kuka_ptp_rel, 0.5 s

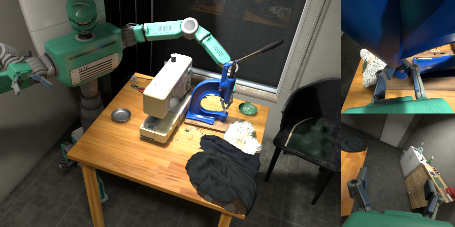R joints 158 92 77 137 80 76 25, 389 -425 474, 95 6 -32, 17 -94 31, 116. L joints 111 48 35 63 9 -47 85, 687 428 125, 48 -66 -57, -81 -59 0, 9. Torso joints 224. Base. Camera 1421 -746 1232, -53 54 -66, 68 73 5

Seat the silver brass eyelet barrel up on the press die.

L: PTP_REL {A1 0.36, A2 0.34, A3 -0.20, A4 0.25, A5 -0.15, A6 -0.14, A7 -0.01}
L: GRIP(23.4)
